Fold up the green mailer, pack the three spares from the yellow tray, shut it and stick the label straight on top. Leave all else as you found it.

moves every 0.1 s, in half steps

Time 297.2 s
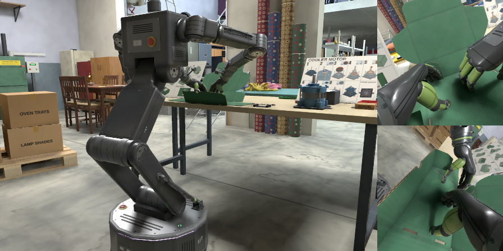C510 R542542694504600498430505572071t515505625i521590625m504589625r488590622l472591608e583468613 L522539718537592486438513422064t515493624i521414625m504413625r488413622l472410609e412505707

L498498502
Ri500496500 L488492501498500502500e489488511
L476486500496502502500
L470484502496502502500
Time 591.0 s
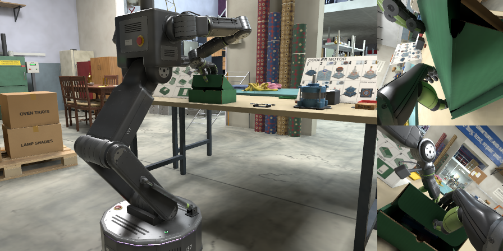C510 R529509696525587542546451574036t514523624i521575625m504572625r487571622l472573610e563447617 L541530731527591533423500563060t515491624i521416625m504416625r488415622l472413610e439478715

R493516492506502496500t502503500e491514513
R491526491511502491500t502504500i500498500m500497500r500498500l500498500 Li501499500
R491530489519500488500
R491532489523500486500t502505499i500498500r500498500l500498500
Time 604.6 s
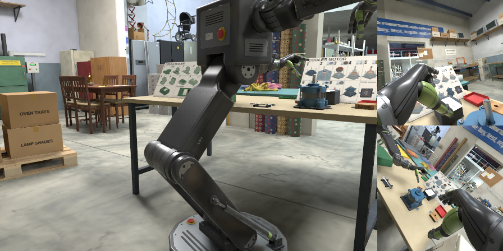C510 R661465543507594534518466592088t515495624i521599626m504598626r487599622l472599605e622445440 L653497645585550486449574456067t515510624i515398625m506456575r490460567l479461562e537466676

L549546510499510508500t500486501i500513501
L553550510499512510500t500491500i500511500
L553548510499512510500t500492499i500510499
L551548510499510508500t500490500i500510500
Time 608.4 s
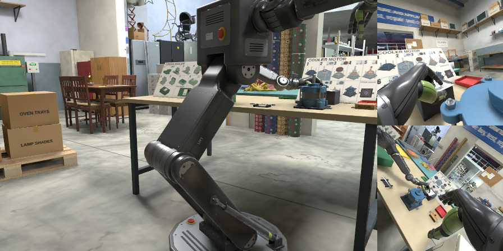C510 R662465543507594534518466592088t515495624i521599626m504598626r487599622l472599605e622445440 L680527646577559476437567461004t515466625i515438626m506457574r490460566l478461559e561481661

Lt500494500i501506500
Lt501494500i501506500
Lt500494500i500506500
Lt500498499i500502499
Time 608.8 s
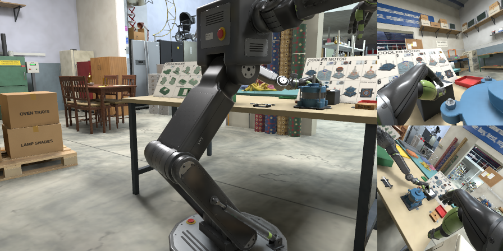C510 R661465543507594534518466592088t515495624i521599626m504598626r487599622l472599605e622445440 L680526646577559476437567461000t515461625i516443626m506457574r490460566l478461559e561481661

Lt500493497i501507497m500500499r500499499l501500499
Lt501488495i502513495m500500497r500500497l501500497
Lt501487495i503515494
Lt501490496i503515494m500500497r500500497l500500497
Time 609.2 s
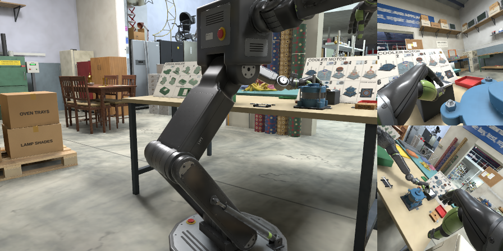C510 R662465543507594534518466592088t515495624i521599626m504598626r487599622l472599605e622445440 L680526646578558476437567460000t515457623i517444625m506456572r490460563l479460557e561481661

Lm500500497r500500497
Lm500500497r500500497l500499498
Li501514495m500500497r500500497l501499498
hold
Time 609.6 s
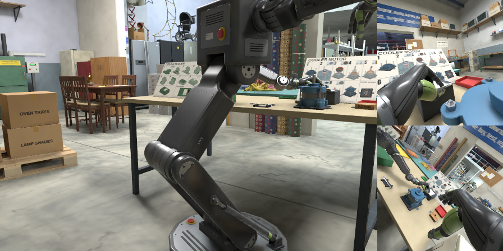C510 R662465543507594534518466592088t515495624i521599626m504598626r487599622l472599605e622445440 L680526646578558476437567460000t515457623i516444625m506456568r490460559l479459554e561481661

L496494496m500500497r500499497l500499498
L492486495
L489476491i503515494m500500497l500499498
L489468491m500500497r499499499
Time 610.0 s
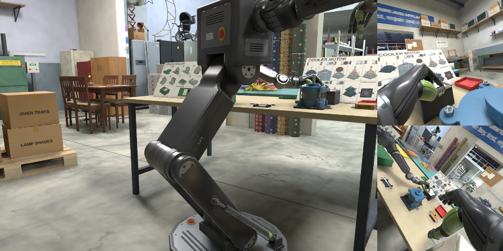C510 R662465543506594534518466592088t515495624i521599626m504598626r487599622l472599605e622445440 L679523645577559476437567460000t515457623i517447625m506456565r490459557l479458552e560480663

L489466491t501494498i502508497
L489464491t500498500i500504499m500499499r500498499
L489460489m500499500r500499500
L487456489i500504498m500500501r500499501l500501501
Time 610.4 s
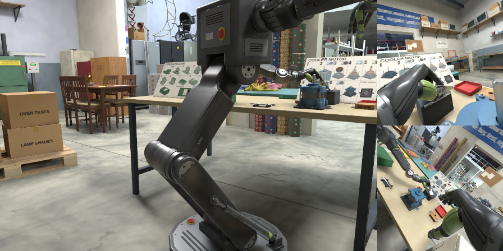C510 R662465543507594534518466592088t515495624i521599626m504598626r487599622l472599605e622445440 L677515643577559476437567460000t515458624i517447625m506455563r490458556l479458551e558476666

L485450485t501497499
L483442483e493454517
L477436486
L471434488500498498500
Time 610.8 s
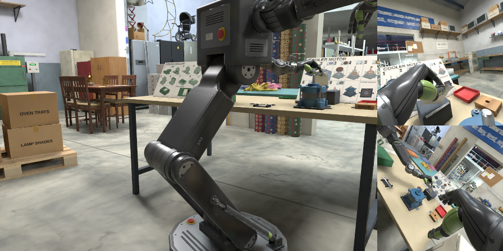C510 R662465543506594534518466592088t515495624i521599626m504598626r487599622l472599605e622446440 L673502639578558476437567460000t515458624i517446625m506456564r490457557l478459552e555466669

L456442497502494494500t501496499m500500501
L440456509501490490500
L429466518501486488500
L423468522503486486500t502495498i501506498m500500499
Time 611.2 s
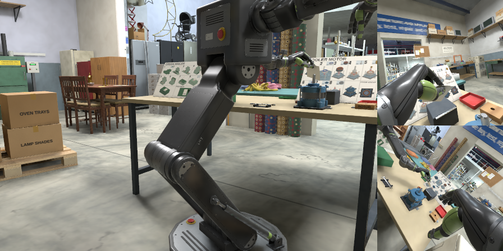C510 R661465543507594534518465592088t515495624i521599626m504598626r487599622l472599605e622446440 L660493642584553484446572456000t515458624i517446625m506456565r490457557l478459552e546462674

L439476517501490490500t502493497i501508497r500500499l500499499
L471488508500496494500t502492497i502509497m500499498
Lt502491497i502510496
Lt502495499i501506498r500499499
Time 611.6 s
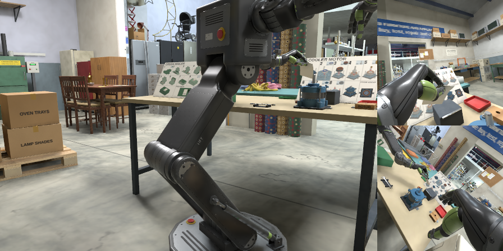C510 R662465543507594534518466592088t515495624i521599626m504598626r487599622l472599605e622445440 L655491644586550487450574455000t515458623i517447625m506455563r490457557l478458551e539463676

L500498500500500500500t501497499i500504498
Li500504499m500501501r500500501l501501501
hold
Lm500501502r500501501 B499502501
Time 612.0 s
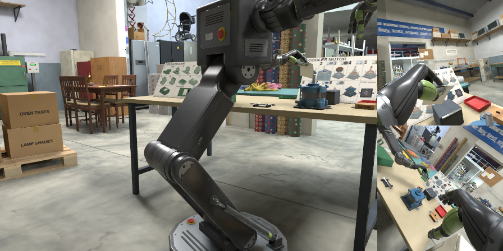C510 R661465543507594534518466592088t515495624i521599626m504598626r487599622l472599605e622446440 L655491643586550487450574455000t515458624i517447625m506456564r490457557l478459552e539462676

B497508505
B494517510
L492498505 B490527515
B486536519
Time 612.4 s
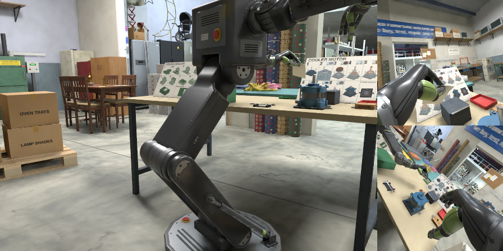C510 R657466551505594534516465592088t515495624i521599626m504598626r487599622l472599605e619445447 L647491651586550490451574454000t515459624i517447625m506456565r490458558l478459552e529462681

B483543524
B481549528
B479554531
B477558533
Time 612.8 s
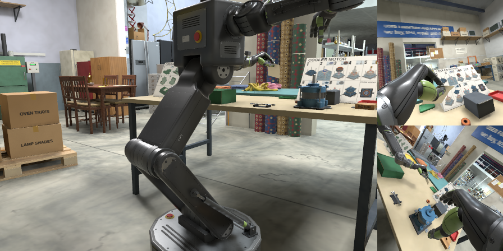C510 R638465575503594534508465594088t515495624i521599626m504598626r487599622l472599605e610445468 L620491674587550497456574450000t515459624i517447625m506456565r490458558l478459552e501462693

B475561534
B474563535
B475563535
B475562535
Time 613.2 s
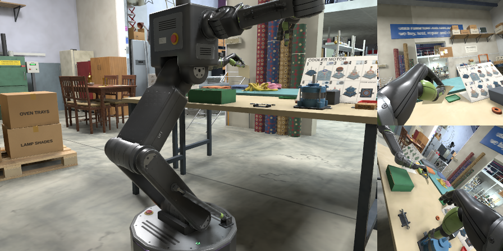C510 R610465603499594534498466594088t515495624i521599626m504598626r487599622l472599605e594446494 L582491700587550506461574445000t515459624i517447625m506456565r490458558l478459552e462462706

B476558534
B478554531
B481550528
B483544524
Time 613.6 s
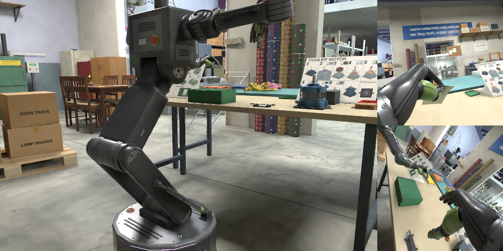C510 R581465628496594534488466593088t515495624i521599626m504598626r487599622l472599605e579445515 L543491721586549515467574442000t515459624i517447625m506456565r490458558l478459552e427462714

B486536521
B489528516
B493519511
B496510506
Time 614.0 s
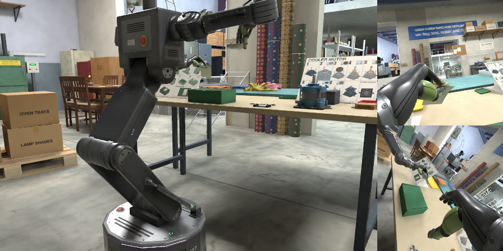C510 R568465638494594534484466593088t515495624i521599626m504598626r487599622l472599605e569446526 L526491729585549519470574440000t515459624i517447625m506456565r490458558l478459552e408463717

hold
hold
hold
hold
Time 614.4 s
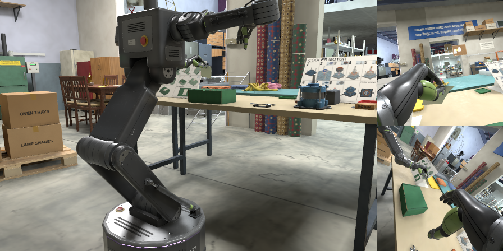C510 R569466637494594534484466592088t515495624i521599626m504598626r487599622l472599605e569445527 L527491728585550519470574440000t515459624i517447625m506456565r490458558l478459552e407463717

hold
R491522533490494495500t500506500i500496500m500496500r500495500l501496502 L504504468489510493500
R489550565481486491500 L515512437479520486500
R488562579477484492500t500506500i500496500m500495500r500495500l500496502 L518518426477524484500
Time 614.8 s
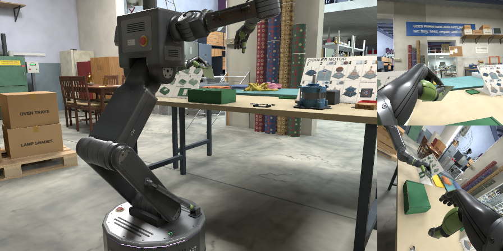C510 R567473646495597525476475594079t515501624i521595626m504594626r487595621l473595607e573440535 L529493719589545506469570436000t515459624i517447625m506456565r490458558l478459552e407465717

R488560579477484492500t500504500i500496500m500495500r500495500l500496502 L518518426477524484500t502496499
R488558575477484490500i500496500 L517518429477522486500
R486558573477484490500i500500499m500500499r500497500e515466619 L513520437481520487500
R486558575477484490500t500507500i500499500m500499499e508474624 L509530457487514491500
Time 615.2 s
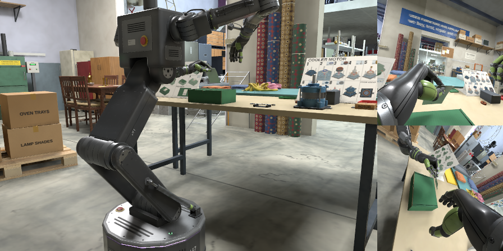C510 R565486662500600506464494593073t515504624i521592625m504591625r488590621l472592608e578431560 L533497704592535486465563431000t516459624i517447625m506456565r490458558l478459552e410473716

R486558575479484490500t500501500i500498500m500499500e500488626 L504536480494506494500
R486560575479484492500t500499500e492502625 L499524492
R486560575477484492500
R486558573479484490500
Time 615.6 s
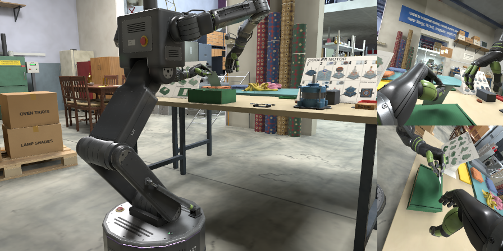C510 R563498677506599491454511588070t515505624i521589625m504590625r488590621l472592608e576431587 L533502703593534484465562430000t516459624i517447625m506456565r490458558l478459552e412478714

R487554569481484489500
R491534541487490493500
hold
R500496496
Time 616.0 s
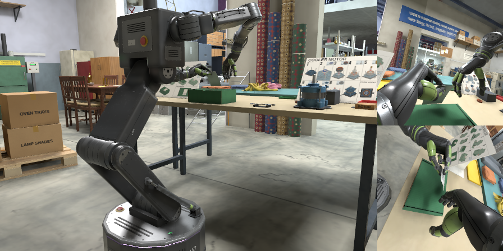C510 R561506686512598482448522583070t515505624i521589625m504590625r488590621l472592608e571435603 L533502703593534484465562430000t516459624i517447625m506456565r490458558l478459552e412478714

R502496496
hold
hold
hold
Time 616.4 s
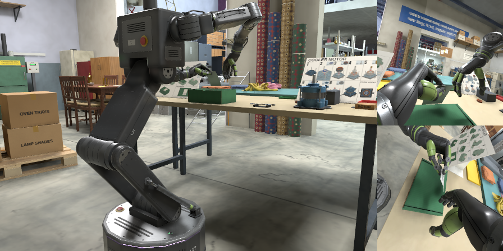C510 R561506686512598482448521583070t515505624i521589625m504590625r488590621l472592608e572435603 L533502703593534484465562430000t516459624i517447625m506456565r490458558l478459552e412478714

R500496498 L502498498
L502498498
hold
R500498498
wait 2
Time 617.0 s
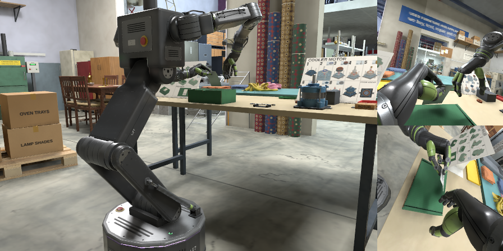C510 R562506686512598482448521583070t515505624i521589625m504590625r488590621l472592608e572435603 L534502703593534484465562430000t516459624i517447625m506456565r490458558l478459552e412478714

L500504498504504500500
L498512498506506500500
L498514496506506500500e504500500
L498512496
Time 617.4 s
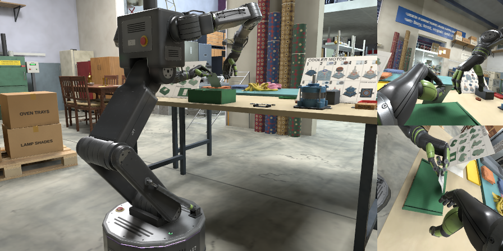C510 R562506686512598482448521583070t515505624i521589625m504590625r488590621l472592608e572435603 L533504703592534482463565433000t516459624i517447625m506456565r490458558l478459552e412478714

L500508498
R498500500 L498510496
R483506511 L493514490496500502500
R468512523 L487520485492500505500
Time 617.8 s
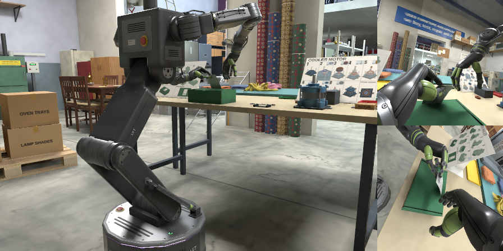C510 R560507687511598482448521583070t515505624i521589625m504590625r488590621l472592608e571435604 L533507702592534481462564433000t516459624i517447625m506456565r490458558l478459552e412479714

R460514529e481504536 L485522483492500507500
R460514531e479504538 L487524485493500509500
R460514529e479508538 L489526487491500509500
R462516529e479510534 L491526487490502507500
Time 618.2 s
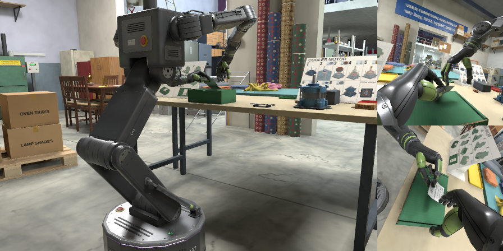C510 R552510694512598482448521583070t515505624i521589625m504590625r488590621l472592608e567436612 L530513699590538479459557429000t516459624i517447625m506456565r490458558l478459552e411480713

R462516529e477512536 L493528488492500507500
R464512527500502500500e478512532 L495526492492500507500
R477508516e486508521 L498516494
L500504498498500502500
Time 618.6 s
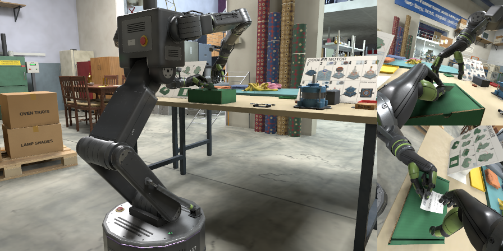C510 R545514700511598482449522583070t515505624i521589625m504590625r488590621l472592608e562438619 L529518697588540476456551426000t516459624i517447625m506456565r490458558l478459552e411482713

hold
hold
hold
hold
